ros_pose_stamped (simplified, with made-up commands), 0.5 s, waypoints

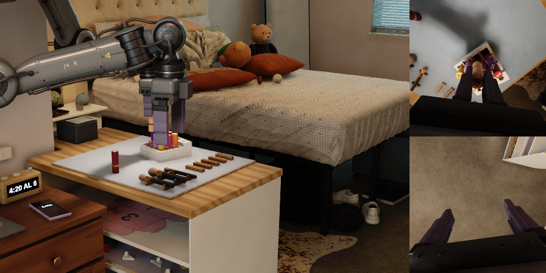R 500 6 1118, 0 0 -100, 0 100 0, 94. L 155 760 971, 0 0 -100, -15 99 0, 21. Base. Camera 928 -1193 1460, -27 93 -27, 96 28 0
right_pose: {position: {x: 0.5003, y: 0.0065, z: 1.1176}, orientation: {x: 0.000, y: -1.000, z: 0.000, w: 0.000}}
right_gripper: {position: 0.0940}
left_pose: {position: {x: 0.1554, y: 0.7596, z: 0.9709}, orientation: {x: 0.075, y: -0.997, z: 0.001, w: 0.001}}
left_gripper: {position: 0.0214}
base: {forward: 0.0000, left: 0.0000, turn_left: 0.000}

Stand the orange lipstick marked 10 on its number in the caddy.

right_pose: {position: {x: 0.5004, y: 0.0066, z: 1.1177}, orientation: {x: 0.000, y: -1.000, z: 0.000, w: 0.000}}
left_pose: {position: {x: 0.1557, y: 0.7597, z: 0.9419}, orientation: {x: 0.075, y: -0.997, z: 0.001, w: 0.001}}
left_gripper: {position: 0.0135}
base: {forward: 0.0002, left: 0.0001, turn_left: 0.000}
